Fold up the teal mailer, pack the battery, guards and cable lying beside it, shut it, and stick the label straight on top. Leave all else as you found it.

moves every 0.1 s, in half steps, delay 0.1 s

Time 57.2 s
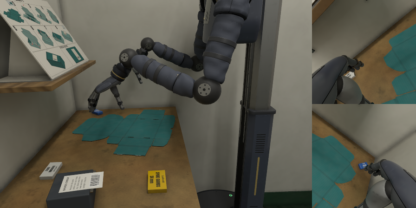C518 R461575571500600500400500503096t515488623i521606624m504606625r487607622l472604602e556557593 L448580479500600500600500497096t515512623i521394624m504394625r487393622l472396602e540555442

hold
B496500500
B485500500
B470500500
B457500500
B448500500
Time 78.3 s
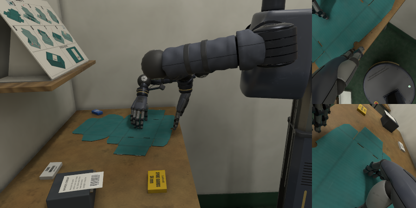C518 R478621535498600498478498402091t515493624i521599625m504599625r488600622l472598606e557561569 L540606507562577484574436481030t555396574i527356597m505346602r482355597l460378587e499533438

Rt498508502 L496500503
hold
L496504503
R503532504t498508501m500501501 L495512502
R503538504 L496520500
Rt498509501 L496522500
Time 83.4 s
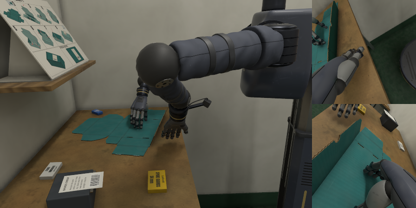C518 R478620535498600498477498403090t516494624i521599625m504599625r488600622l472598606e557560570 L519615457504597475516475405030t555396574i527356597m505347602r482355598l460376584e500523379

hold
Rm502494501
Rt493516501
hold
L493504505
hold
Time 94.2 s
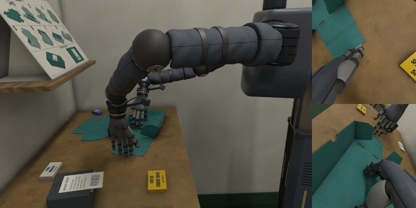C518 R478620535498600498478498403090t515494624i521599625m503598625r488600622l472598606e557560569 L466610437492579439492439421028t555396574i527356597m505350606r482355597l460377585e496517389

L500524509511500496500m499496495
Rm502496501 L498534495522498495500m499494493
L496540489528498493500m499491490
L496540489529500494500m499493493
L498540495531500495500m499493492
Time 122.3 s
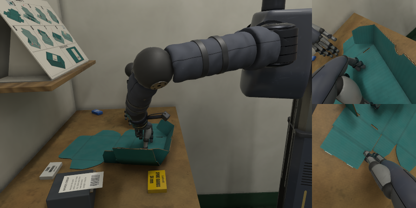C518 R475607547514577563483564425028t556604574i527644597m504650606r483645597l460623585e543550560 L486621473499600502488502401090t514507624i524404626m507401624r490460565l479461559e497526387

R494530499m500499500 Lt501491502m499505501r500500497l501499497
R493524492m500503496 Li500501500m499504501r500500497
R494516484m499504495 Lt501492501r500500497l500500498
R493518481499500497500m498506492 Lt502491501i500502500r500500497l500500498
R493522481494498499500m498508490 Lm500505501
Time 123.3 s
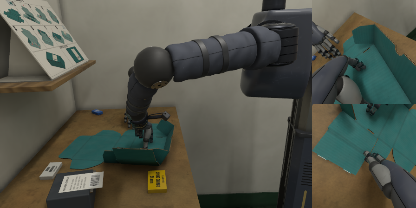C518 R475615546509591541479541412028t556604574i527644597m504649608r483645597l460623585e549557564 L486621473499600502488502401090t513507624i523404626m507401625r490459559l478460553e497527387

R499540502469502505500m500509486 Lr500500503
R499540497469502505500m500509485 Lt502496501l500501502
R499536497468502507500 Lr500500502l500500502
R498534495467502509500m501510488 Li500498499
R498534490467504509500m501513484 Lt502496501r500500502
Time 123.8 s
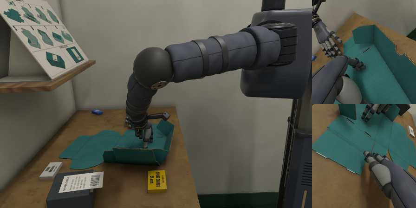C518 R476624547502599510474510404028t556604574i527644597m503649602r483645597l460623585e555563565 L486621473499600502488502401090t513508623i524404626m507401625r490459563l479460557e497527387

R497532488467504509500m501510489 Lm499501501l500500501
R497530483467502509500m501513485 Li500499500
R493516477470498508500m502508492
R488498474475496506500
R482480472484490506500m501500501
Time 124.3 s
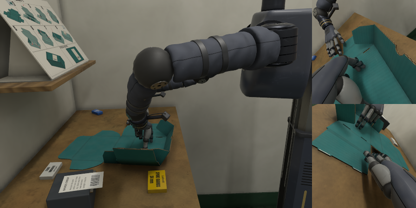C518 R476630543494598480473479406033t556604574i527644597m505660592r483645597l460623585e554566560 L486621473499600502488502401092t514508623i524402625m507402624r490459565l478460558e497526387

R477468465492486503500m500499502 L502530490t501496501
R479468457498486499500m500499502
R481472451505490498500
R484480446510496498500m500500501e502502501
R487488443512500497500m500499502
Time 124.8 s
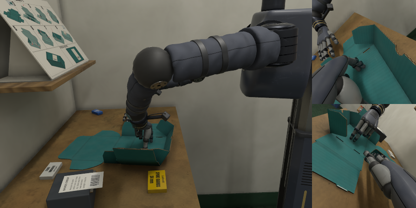C518 R472622531495597477482476404032t556604574i527644597m505657596r483645597l460623585e550564557 L486621473499600502488502401092t514508623i524402625m507402624r490459565l478460558e497526387

R488500441513500495500m500499501
R488502446512500497500
R492466476506502496500m500498502
R498428508499506493500
R498432514493514486500m500498503
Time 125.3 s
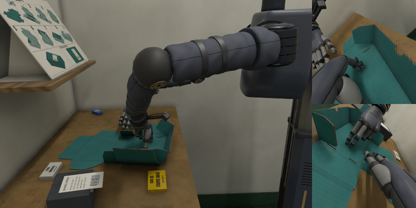C518 R470615521498599486480486403031t556604574i527644597m505655599r483645597l460623585e550563558 L486621473499600502488502401092t514508623i524402625m507402624r490459565l478460558e497526387

R497460501488520479500
R495480491485522475500
R494488490485524475500
R495490491486524473500
R498490490486524473500
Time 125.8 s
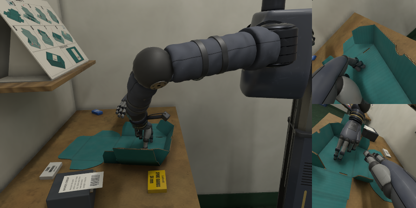C518 R471605520514595473459481411030t556604574i527644597m505654602r483645597l460623585e549562558 L486621473499600502488502401092t514508623i524402625m507402624r490459565l478460558e497526387

R496490489485524475500
R498492490485524475500
R497494492486524473500e506502505
R496496494486524473500
R496498494485524475500
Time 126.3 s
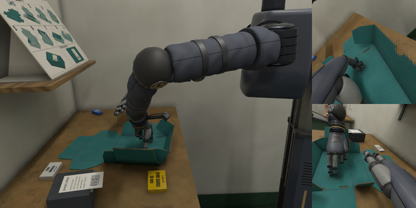C518 R472602517528585456435483426030t556604574i527644597m505654602r483645597l460623585e550563559 L486621473499600502488502401092t514508623i524402625m507402624r490459565l478460558e497526387

R498500490485524475500
R497502492485524475500
R498504495485524475500
R500506496486524473500
R501508494486524473500
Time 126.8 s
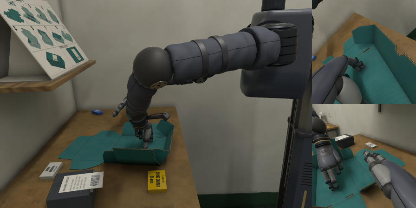C518 R473601514534570437417491445030t556604574i527644597m505654602r483645597l460623585e554567560 L486621473499600502488502401092t514509623i524402625m507402624r490459565l478460558e497526387

R500510496485524475500
R500512496487524476500
R500510496486524473500
R500510496486524473500
R500510496485524475500
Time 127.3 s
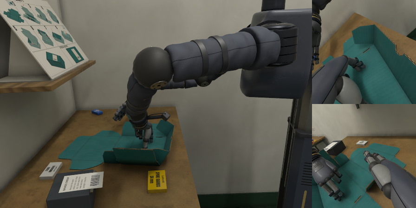C518 R475602512533552421406507466030t556604574i527644597m505654602r483645597l460623585e560572561 L486621473499600502488502401092t514509623i524402625m507402624r490459565l478460558e497526387

R501510494486522478500e523512511
R500508496492514485500e515506510
hold
hold
hold
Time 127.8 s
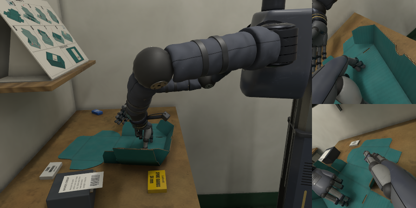C518 R475602511528542413404517478030t556604574i527644597m505654602r483645597l460623585e564574562 L486621473499600502488502401092t514509623i524402625m507402624r490459565l478460558e497526387

Rt514492503i499498502m500499501
Rt529464517i497494506m500493505r501498502l501500500
Rt522430533i496490508m499487506r502496503l503501500
Rt488404537i496489507m499482504r504490506l506502499
Rt443400519m500485501r504491504l508502499
Rt440429502i499497502l506501499
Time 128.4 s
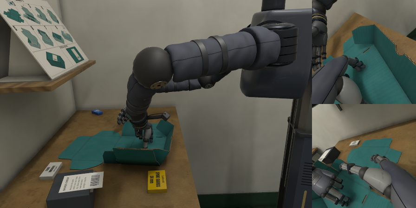C518 R475602511528542413404517477096t572520614i522632606m504636609r486637603l465624584e564574562 L486621473499600502488502401092t514509623i524402625m507402624r490459565l478460558e497526387

Rt456465492r501496501
Rt481484491m500499500
Rt497492493
Rt496496496
R491514491t498499498
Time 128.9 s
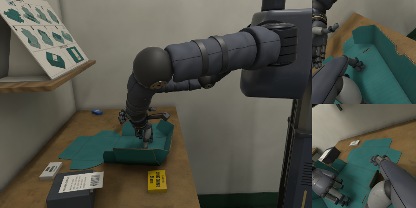C518 R475602511528542413404517477096t518464607i522630607m504630608r487631604l469625583e564574562 L486621473499600502488502401092t514509623i524402625m507402624r490459565l478460558e497526387

R487530476
R485542466500498500500
R483544465
R495534473
R516518485
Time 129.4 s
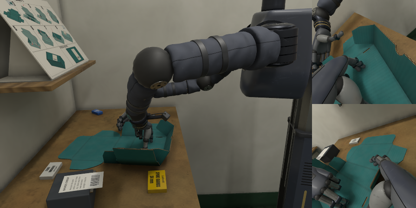C518 R473610504529541414404517476096t515464606i522630607m504630608r487631604l469625583e560576555 L486621473499600502488502401092t514508623i524402625m507402624r490459565l478460558e497526387

R528504493499500506500
R531492495497502521500
R536490490497504530500r500496502
R540492486498504532500r501494504
R542494487497504530500r501492506
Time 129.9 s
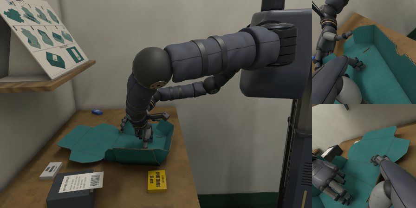C518 R481609502519545413402500478096t515464606i522630607m504630608r487637599l469625583e575584558 L486621473499600502488502401092t514509623i524402625m507402624r490459565l478460558e497526387

R544498488495506524500
R544502488493504519500r501491507
R544506488490502515500r500489508
R542512487490504513500r499488509
R541518484490508513500r498489508
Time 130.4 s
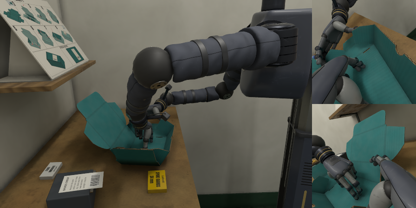C518 R493608498505542409405475483096t515464606i522630607m504630608r490633603l469625583e590590556 L486621473499600502488502401092t514509623i524402625m507402624r490459565l478460558e497526387

R536524480491510514500r497490507e560524476
R534528476493514514500r496491506
R523524480496512509500
Rr495494505
R500510496499502497500r495495504
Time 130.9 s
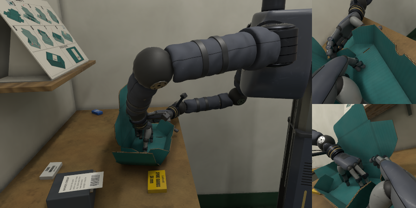C518 R500611494491538408408462493096t515464606i522630607m504630608r490628606l469625583e603595550 L486621473499600502488502401092t513508623i524402625m506402624r490459565l478460558e497526387

Rr494496503
hold
R494508499r495496503
R488506501r495497502
R488506501r495497502
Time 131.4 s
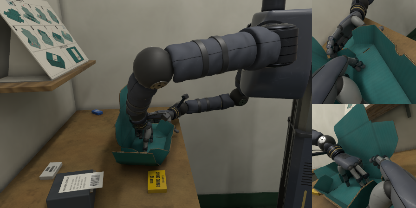C518 R499611494490538408408462494096t515464606i522630607m504630608r488628606l469625583e602596549 L486621473499600502488502401092t514508623i524402625m506402624r490459565l478460558e497526387

hold
R494508499r495498501
hold
Rr495498501
Rr495498502
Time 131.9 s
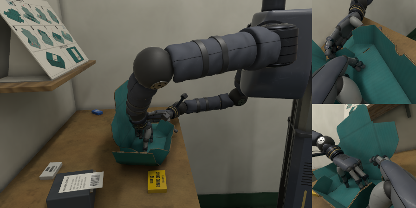C518 R498610494490538408408462494096t515464606i522630607m504630608r488630605l469625583e602595549 L486621473499600502488502401092t513508623i524402625m506402624r490459565l478460558e497526387

hold
R496508498
R495508493498508495500
R493510488498516495500
R492510485498518495500
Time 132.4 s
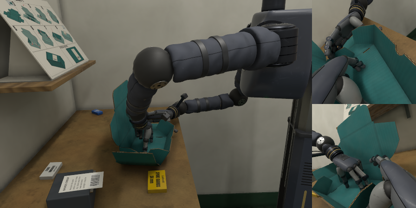C518 R498610493485538409408462499096t515463606i522630607m504630608r487631604l469625583e604596548 L486621473499600502488502401092t514508623i524402625m506402624r490459565l478460558e497526387

R493510486498516495500
R494510484498510495500
R494510484498506495500t502500501
Rt503500501
hold
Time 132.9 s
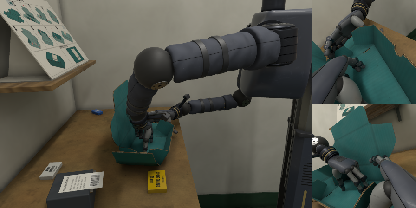C518 R497610493480539410407463505096t512463606i522630607m504630608r487631604l469625583e606596548 L486621473499600503488502401092t513510623i524402625m506403624r490459565l478460558e497527387

Ri500496503m500497502r498494504l501498502
R492510485t503500500i500487510m500489509r500488510l503491510
R489506486i500486510m500488510r500487510l502491510
R486506487t502500500i500488508m500488509r499487510l502493508
R485506489t502505504i499500499m500502498r498493504l500497503
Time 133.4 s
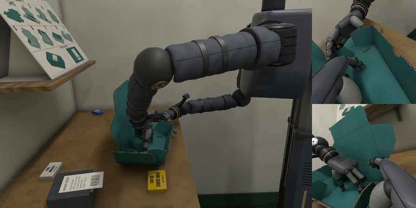C518 R497610494480539410407463505096t513464606i521618617m504620617r490624611l471617592e605596548 L486621473499600503488502401092t513509623i524402625m506403624r490459565l478460558e497527387

R486504491l500499501
R486504491
R484502492
R485502495
R486502493
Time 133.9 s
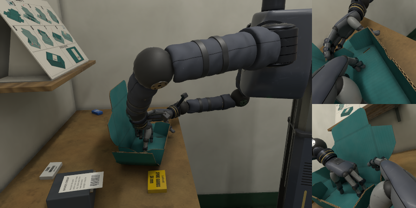C518 R494609494479539410407463505096t512465607i521620615m504623614r490621612l472615594e603596548 L486621473499600502488502401092t513509623i524402625m506403624r490459565l478460558e497527387

R487502494
R489502495
R489502495
hold
R492502494
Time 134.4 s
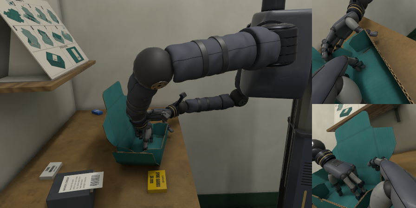C518 R493608494479538410407463506096t512465608i521620615m504624614r490621612l472615594e602596548 L486621473499600502488502401092t513509623i524402625m506402624r490459565l478460558e497526387

hold
hold
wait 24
R493502497
R493502501
R495504502
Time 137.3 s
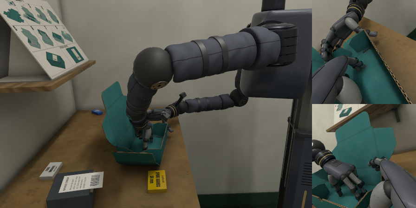C518 R493608494479538410407463506096t512465608i521620615m504624614r489621612l472615594e602596548 L486621473499600502488502401092t513509623i524402625m506402624r490459565l478460558e497526387

R494504504t503505504i500498502m500498501r498500500l500499501
R494504504i500498501
R494504504t502504503i500498501
Rt501504502i500499501m500498501l500498501
hold
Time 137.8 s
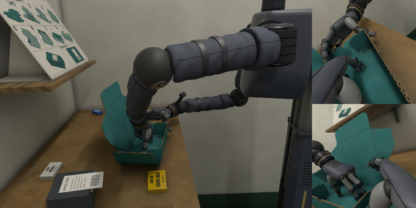C518 R493608496479538410407463507096t514469611i520617616m504622615r489622612l471615595e602596549 L486621473499600502488502401092t513509623i524402625m506402624r490459565l478460558e497526387

hold
Ri501495504m500495505r497495505l496496504
Rl494495504
Ri501495503m500495504r497495504l494495504
Ri500495503m500495504r497496502l497497502
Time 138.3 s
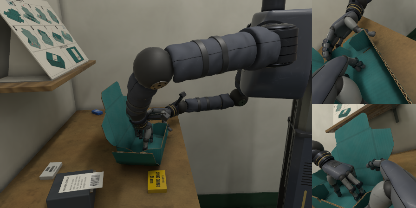C518 R493608496479538410407463507096t514469610i521613620m504616620r489622614l466610598e602596549 L486621473499600502488502401092t513509623i524402625m506402624r490459565l478460558e497526387

Rt501503502i500495503m500495504r497497502l502500500
Ri500495503m500495504l504502499
hold
hold
hold
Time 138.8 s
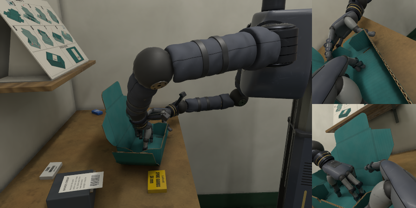C518 R493608496478538410407463507096t514469611i521607624m504610625r489622614l468611598e603596549 L486621473499600502488502401092t513509623i524402625m506402624r490459565l478460558e497526387

Ri500497501m500493500r498493505l501501499
Ri500498500m500490501r498491505l501503497
Rm500491501l501504497
Ri500498500m500494500r497494503l499503498
Ri500494501r496496502l499501500
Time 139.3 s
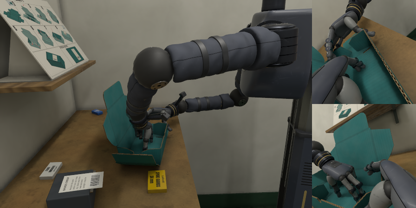C518 R493608496478538410407463507096t514470611i521603624m505598626r489619616l469613596e603596549 L486621473499600502488502401092t513509623i524402625m506402624r490459565l478460558e497526387

Ri500493501r496497502
Rt502503502
hold
hold
R499508497
R502510496
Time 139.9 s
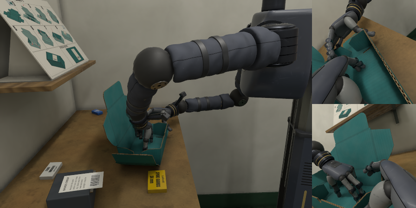C518 R493608496478538410408463507096t515470611i521597625m505598625r489620616l469611598e603596548 L486621473499600502488502401092t513509623i524402625m506402624r490459565l478460558e497526387

R504510497
R504510495
R504512495
R504512495
hold
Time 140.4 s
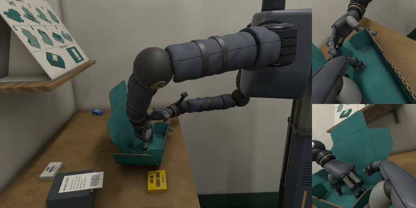C518 R495608496478538410408462506096t515471612i521597625m505598625r489620616l469611598e605596548 L486621473499600502488502401092t513509623i524402625m506402624r490459565l478460558e497526387

hold
hold
Rt492501503
Rt492503503
Rt494502502
Rt494502500
